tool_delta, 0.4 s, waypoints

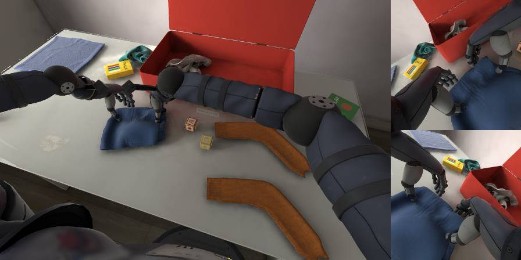R -139 503 429, -20 97 -13, -28 7 96, 58, tips 15 10 125, 21 83 125, 4 84 125, -13 84 122, -28 86 109. L -249 504 434, 19 97 -13, -34 -6 -94, 58, tips 15 -10 124, 21 -83 125, 4 -83 125, -12 -84 122, -28 -86 109. Base. Head 15 55. Camera 529, 0 82 57, 100 0 0

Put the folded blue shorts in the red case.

R500500505500500500501t500500500i500500500m500500500r500500500l500500500 L500500507500500500501t500500500i500500500m500500500r500500500l500500500 B500500500
